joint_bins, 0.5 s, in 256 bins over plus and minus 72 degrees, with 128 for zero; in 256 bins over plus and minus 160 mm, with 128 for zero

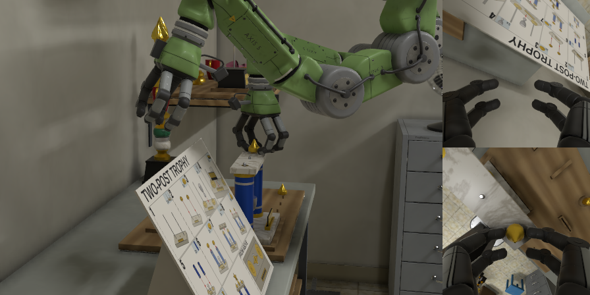R joints -36 -30 86 50 130 135 -155, 387 28 948, 0 0 -100, 78 -63 0, 30, tips 18 -23 130, 18 23 130, -18 23 130, -18 -23 131. L joints 34 0 57 77 125 144 31, 507 471 1084, 35 19 -92, -49 87 -1, 54, tips 18 35 134, 18 -35 134, -18 -34 134, -18 35 134. Torso joints 770. Base. Camera 157 1587 1270, 20 -96 -19, -98 -20 0

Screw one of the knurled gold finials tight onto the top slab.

128 129 128 128 128 128 130 15 128 133 126 128 123 126 128 122 126 128 134 126 128 128 128 128 128 128 128 110 128 128 128 128 128 128 128 128 128 128 128 128 128 128 128 128
